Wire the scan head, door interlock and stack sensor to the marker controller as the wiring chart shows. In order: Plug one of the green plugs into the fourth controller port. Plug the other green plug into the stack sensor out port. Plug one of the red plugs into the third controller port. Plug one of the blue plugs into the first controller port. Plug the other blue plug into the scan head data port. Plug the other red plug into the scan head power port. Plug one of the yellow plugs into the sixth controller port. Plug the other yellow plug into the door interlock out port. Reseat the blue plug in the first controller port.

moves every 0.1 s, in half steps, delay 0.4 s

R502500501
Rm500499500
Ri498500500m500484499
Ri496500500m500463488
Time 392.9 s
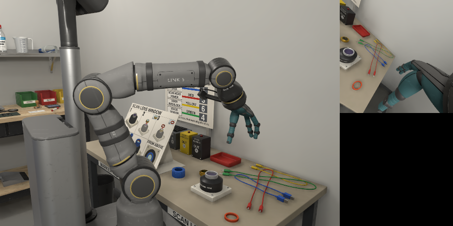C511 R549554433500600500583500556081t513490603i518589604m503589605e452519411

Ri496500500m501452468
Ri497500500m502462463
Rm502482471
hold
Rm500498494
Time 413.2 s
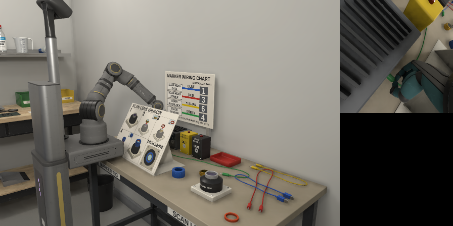C511 R482620630469583546550555433000t513533590i516545592m506538553e420518620

Rt503509494i502492494m500499504
Rt501497499i499504499m500498507
Rt501493501i499508500m500499506
Rt501493501i499509501
Rt500494501i499507501m500500502
Rt500498500i500502500m500500502
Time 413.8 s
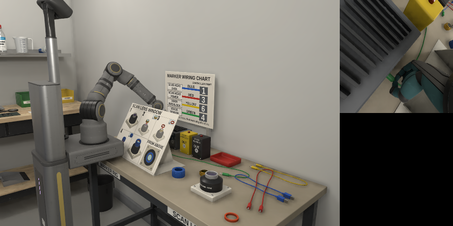C511 R482620630469583545550555433000t514532590i516545591m506537555e420518620

Rm500500503
R505488493
R508470486i500499500
R515452480501496498500
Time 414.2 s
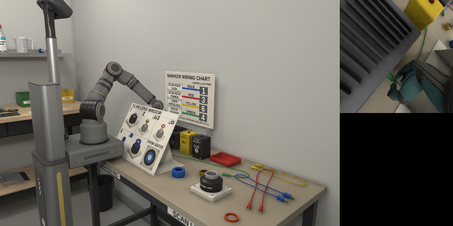C511 R482620630469583545550555433007t515526591i515554592m506536560e420518620

R518440477503488499500
R526450474505476498500
R533476473508462497500
R532496477509460495500
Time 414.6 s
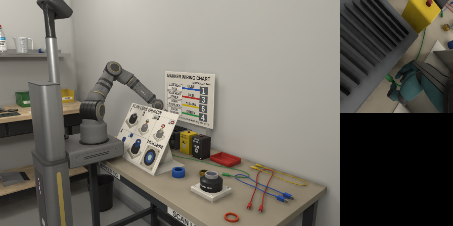C511 R482619630469584545550555433007t515526590i515553591m506536562e419517620

R523504486506470496500
hold
hold
hold
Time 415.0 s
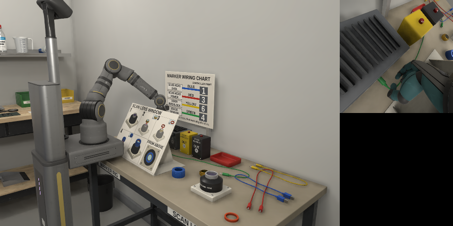C511 R486611625464583543559556442007t515526590i515553592m506536562e420513615

R501500498
hold
B500498500
B499490500
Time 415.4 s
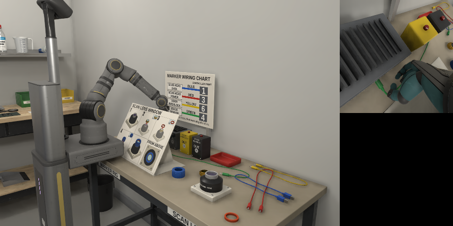C511 R488612624461582541565556449007t515526590i515553592m506536562e423513613

B498478500
B496466501
R504500495 B495455501
B495446501
B494439501
B494435502
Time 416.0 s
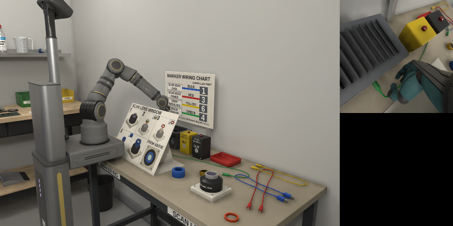C511 R490612621461583541565556449007t515526590i515553592m506536562e426513609

B493432502
B493430502
B493431501
B494435501
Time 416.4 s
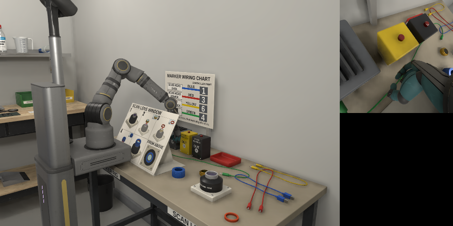C511 R502612604461582541565556449007t515526590i515553592m506536562e438513592

B494442501
B495450501
B496459501
B497469501
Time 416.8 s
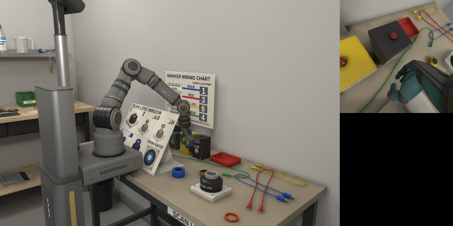C511 R518612581461582541566556450007t515526590i515553592m506536562e453513569

B498481501
hold
hold
hold
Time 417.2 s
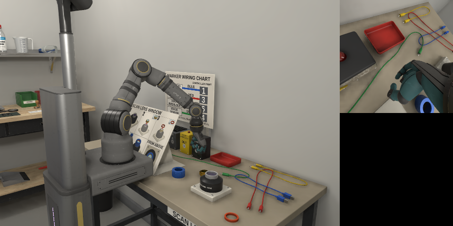C511 R529612565461582541566556450007t515526590i515553592m506536562e465513552

hold
hold
R513500484502480496500
R526502470501460492500
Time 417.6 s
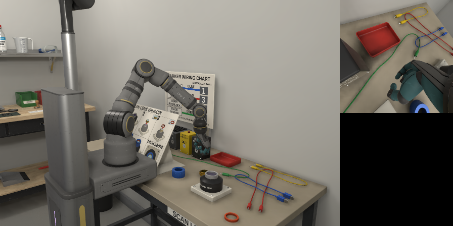C511 R533612559461582541566556450007t515526590i515553592m506536562e468513548

R540502454503442488500
R549504447505432485500
R552504444505428483500
R558506442509426480500
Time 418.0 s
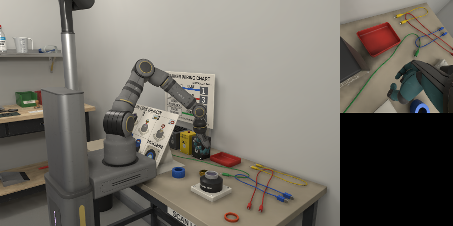C511 R532612560460582540567556451007t515526590i515553592m506536562e468513547

R563506440510426478500
R568506438513426475500
R572506440516426472500
R571508441521426472500
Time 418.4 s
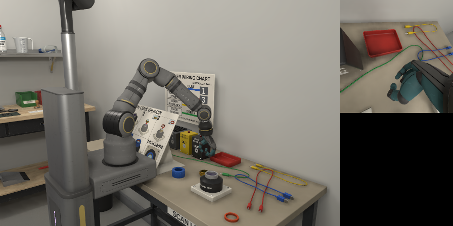C511 R539613552455585527583552478007t515526590i515553592m506536562e475513542

R567508446525428472500
R561510450530428471500e562538427
R552510455532428472500
R545512461535426474500
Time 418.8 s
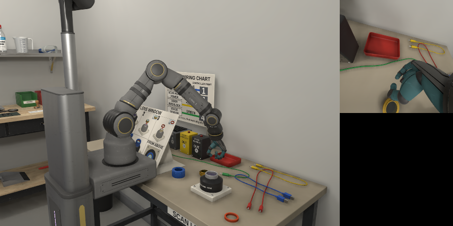C511 R549614542457589515590541516007t515526590i515553592m506536562e484514532

R539518465537428479500
R536524468538430482500
R527534473532444488500
R519538482523460492500
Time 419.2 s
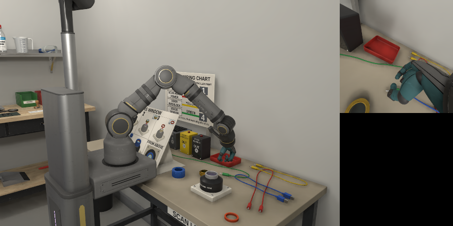C511 R558615535464592512583526550007t515526590i515553592m506536562e494519521

R511534490513478495500
R504524495507488499500
hold
hold
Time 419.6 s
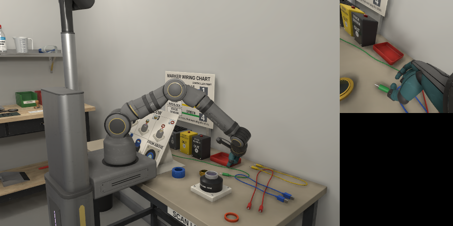C511 R565619529469593518556503583007t515526590i515553592m506536562e504532510

hold
hold
R495516502501502498500
R489532504
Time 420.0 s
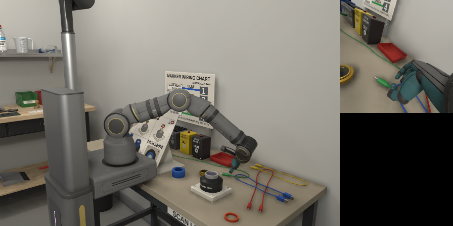C511 R566623528468593520547497588007t515526590i515553592m506536562e507539507

R488542503
R490538502
R495526502
hold
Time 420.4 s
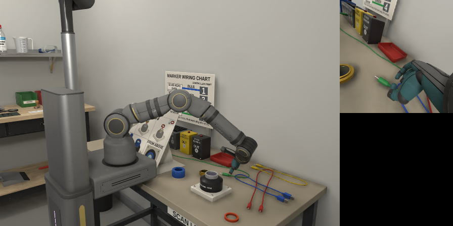C511 R566625528468593520547497588007t515526590i515553592m506536562e508539507

hold
hold
Rt500504500i500495500
hold
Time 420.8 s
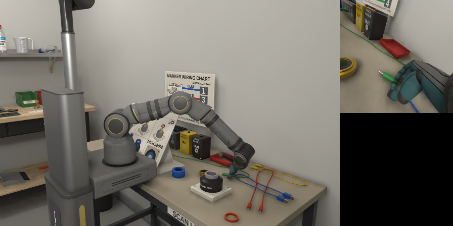C511 R565630528469593521547496588007t515526590i515553592m506536562e508542507

Ri501495500
Rt500503500i501495500
Ri501495500
Rt500498500i500499500
Rt500506496i501494495m500500499
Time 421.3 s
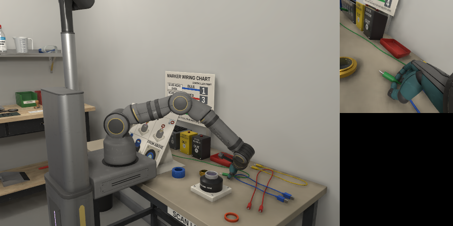C511 R565630528469593521547496588002t515528590i515549592m506536562e508542507

Rt502514491i503487490m500500497
Rt502515491
Rt501510495i502491495m500500497
R500492500t501508497i502493497m500500497
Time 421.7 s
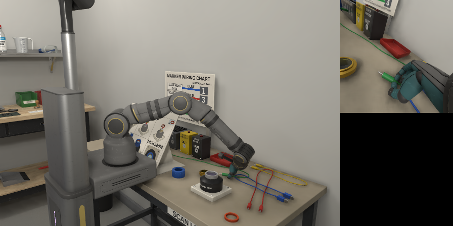C511 R565630528469593521547496588000t515529590i516546592m506536562e508542507

R500482500
R500462500i501492496m500500497
R502438501
R502434501
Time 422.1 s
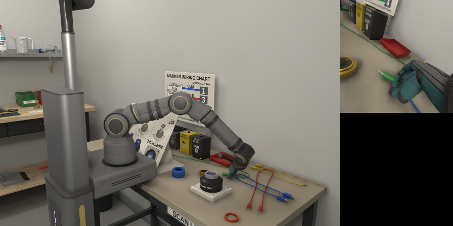C511 R565631528469593521547496588000t515531589i516544590m506536559e508542507

R502450501t502508497i501491495m500500498
hold
hold
Rm500501498
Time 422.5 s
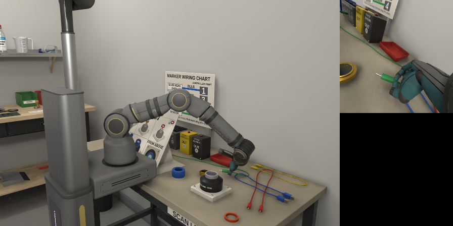C511 R565625528469593521547496588000t514531589i516545591m506536556e507539507

hold
hold
R498484504495508502500
R497472507488518508500
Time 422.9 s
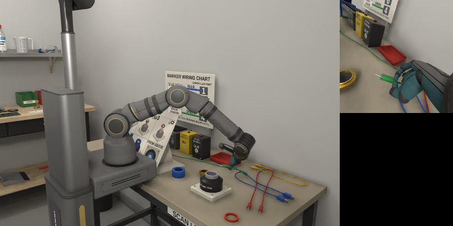C511 R565620528469593521547496588000t514531589i517544591m506536554e506535507

R495470515478536515500
R493478521470550524500
R487488529465562531500
R479494534465568535500e466460574
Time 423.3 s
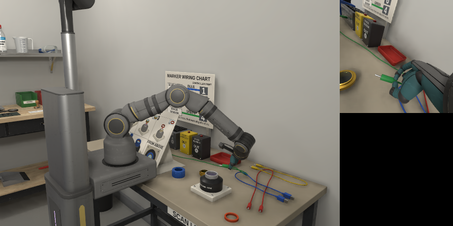C511 R565619529469593520549497587000t513531590i518544592m506537553e506535507

R464500543466570538500
R448504549472570540500t503511495i501489493
R433508558475570542500t502510495
R423510562480570541500t502509496i500490494
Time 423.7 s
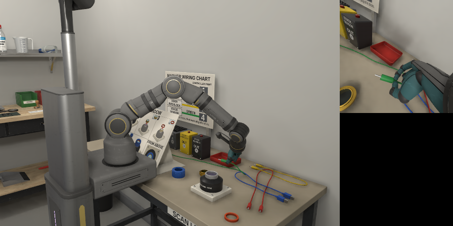C511 R563616531463592516566514574000t513531590i518544592m506537553e501527514

R417510571485570544500
R415508576490570544500
R413508580494568545500
R415506581498568545500
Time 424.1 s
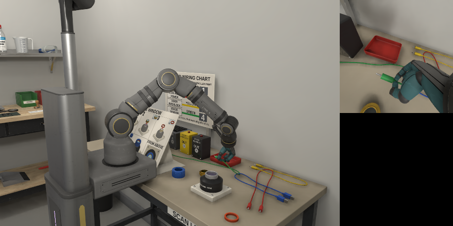C511 R555616540449584519583542537000t513531589i516544591m506537553e495522525

R420504579502570545500
R427502573505572544500
R435500564509574541500
R441498555512574538500
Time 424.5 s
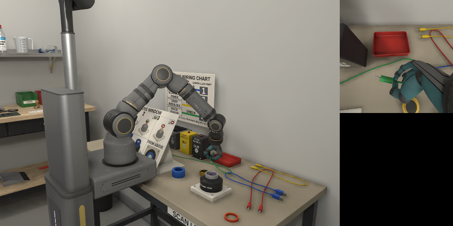C511 R541617552440572536578563503000t513531590i518544592m506537553e488518534

R449496548517574536500
R453498543520572535500e479484498
R459502539523572532500
R463508536523570527500
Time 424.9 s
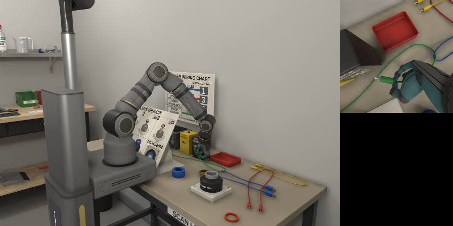C511 R530617564444557560558579479000t513531590i518544592m506537553e483516538

R469518530522560520500
R477526523515544515500
R487526514511528509500
R494522508507516505500
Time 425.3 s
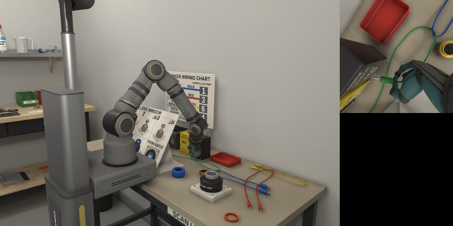C511 R523617571461543582535589470000t513531590i518544592m506537553e480513537

hold
R499506502502504501500
hold
hold
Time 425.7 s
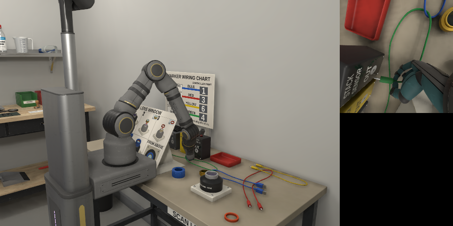C511 R520620576483531594517595472000t513531590i518544592m506537553e480513537

hold
hold
R502502496497500503500
R504506495493502506500
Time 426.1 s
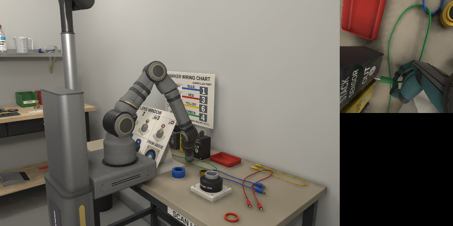C511 R520621576485530594516595473000t513531590i518544592m506537553e481514537

R508508492492502509500
R509508495491502511500
R512504498490500513500
R512498503487500514500
R512494507487502514500
R511494509
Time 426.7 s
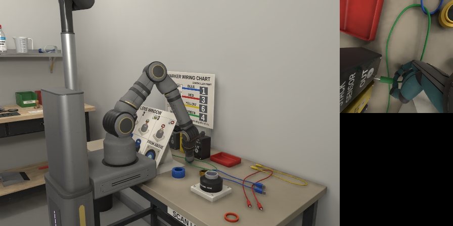C511 R520622576485532594512594470000t513531590i518544592m506537553e481515538

R511496509
R509494508499500502500
R508490506
R507486505
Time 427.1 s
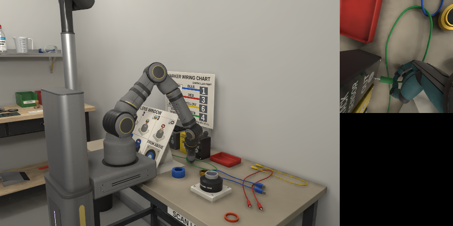C511 R522622576483536592505593464000t513531590i518544592m506537553e481516540

R507484505t504512494i501488492
R509486508t504514492i501486490
R502504501500500500500t505517490i502483488
hold
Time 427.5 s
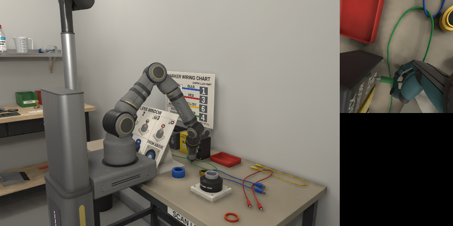C511 R523622577482537591504593463000t512532590i518544592m506537553e481516540

hold
hold
hold
hold
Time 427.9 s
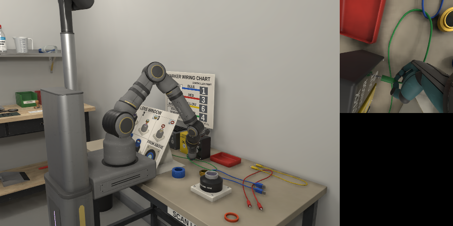C511 R523620577483537591504593463000t512532589i516544591m506537553e481515540

R495502496t505514493i503486491m500501499
R489506491t504510495i502490493
R489506491t504509496i502490494
hold
hold
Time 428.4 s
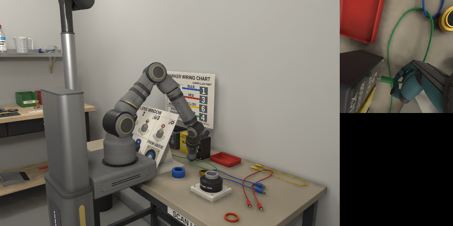C511 R523621577482537591504593463000t512532589i516544592m506537553e481516540

Rm500500501
hold
hold
R500496500499500502500
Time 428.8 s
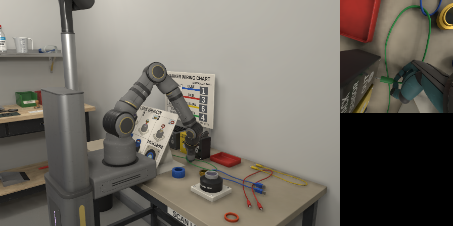C511 R521622576482537591504593463000t512531590i516544592m506538552e481516540

R502492501495502507500
R504488502492502509500
R506486502490504513500
R507488503
R510492507
R511496509
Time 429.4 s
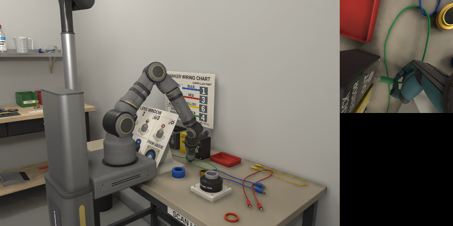C511 R521622576482538591503593462000t512531590i516544592m506538553e481516540

R513498510
R513498510
R513498510t505512494i503488492
R502500501500500500500t505514492i503486490
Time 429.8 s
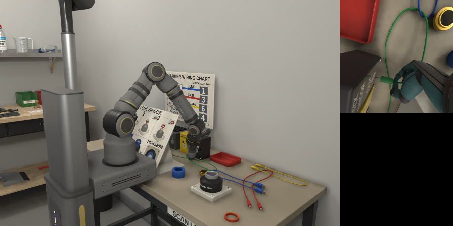C511 R522620577482541589497591458000t512531590i516544592m506538553e480515541

Rt506515491i504485488
hold
Rt506515492
Ri504485489
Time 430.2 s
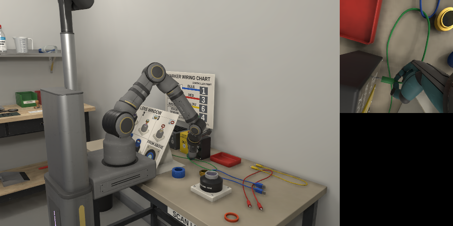C511 R523620577481541589497591458000t511532590i516544592m506538553e480516541

hold
Rt506516491i504484488
R497498497t506518489i504482486
R491500492t507519488i505481485
R489500491t506519488
Rt506515492i503485489m500500499
Rt505511495i502489493
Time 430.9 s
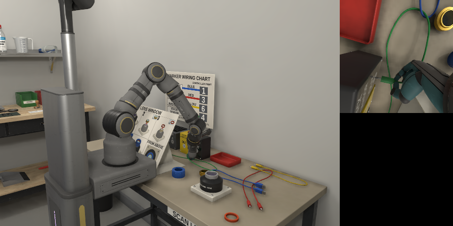C511 R523620577481541589497591458000t511532589i516544591m506538553e480516541

Rt505509496i502491494
hold
hold
hold
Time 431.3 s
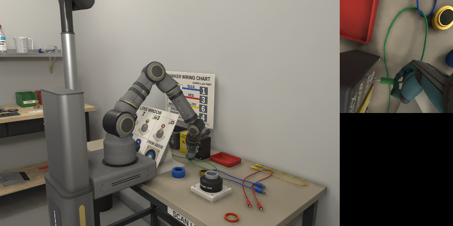C511 R521620576481541589497591458000t511532589i516543591m506538553e480515541

R504502500495502507500
R506502501491504511500
R506500502487504516500
R505496504487504516500
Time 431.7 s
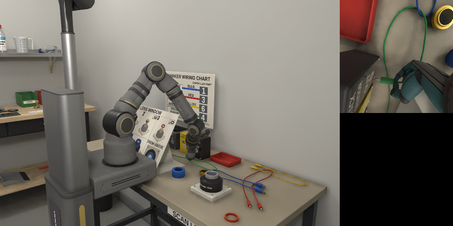C511 R521620576481541589497591458000t511531590i516544592m506538552e480515541

R506494507488504512500
R508496508
R511498509
R511498509
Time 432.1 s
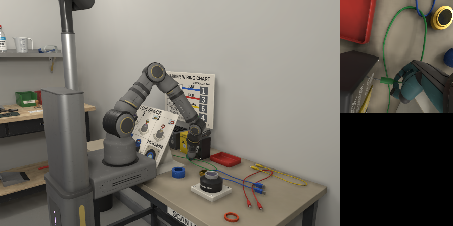C511 R522620576481542588493589456000t511531590i516544592m506538552e480516542

R513498510
R512498507
Rt505512494i503488492m500500501
Rt505514493i503487491
